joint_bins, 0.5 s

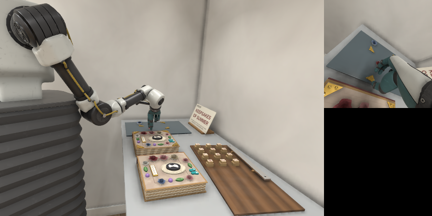R joints 27 -6 80 20 -80 -45, 553 -105 51, 0 0 -100, 68 74 0, 28, tips 15 26 124, 24 68 125, 6 68 125, -10 41 66, -21 39 60. Torso joints 462. Base. Camera -157 -777 398, 75 62 -23, 65 -76 5

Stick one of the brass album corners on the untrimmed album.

128 128 114 129 141 123 73 128 128 128 128 128 128 128 128 128 128 128 128 128 128 128 128 128 128 128
